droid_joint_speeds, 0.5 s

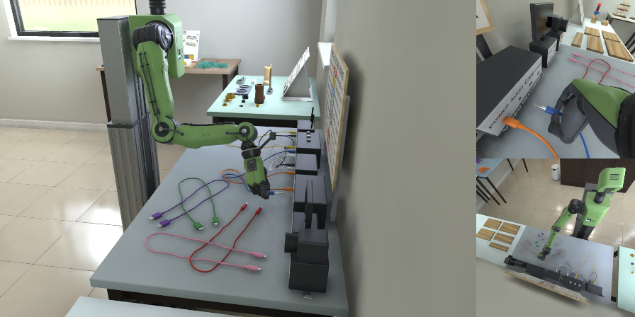R joints 11 27 86 -81 99, 524 -418 37, 36 17 -92, -3 -98 -19, 0, tips 19 37 106, 19 60 108, 7 45 62, -10 44 55. Torso joints 763. Base. Camera 575 -1524 663, -12 91 -41, 99 13 0

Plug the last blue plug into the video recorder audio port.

[0.14, -0.04, -0.19, 0.05, -0.05, 1.00, 0.000, 0.000, 0.000, 0.000, 0.000, 0.000, 0.000, 0.000, 0.000, 0.000, 0.000, 0.000, 0.000, 0.000, 0.000, 0.000]
